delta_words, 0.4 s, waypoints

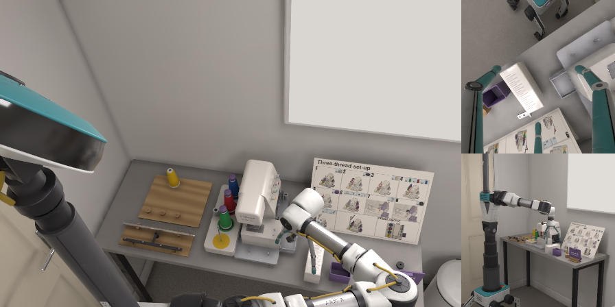R 139 1410 707, 0 100 0, -25 0 97, 175, tips 0 -97 200, 84 48 200, -83 48 200. Base. Camera 2281, -7 77 64, 100 9 0

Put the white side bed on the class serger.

R left 2 down 42 near 4 tipnear 1 tipleft 1t500501500i499499500m501500500 B500500500
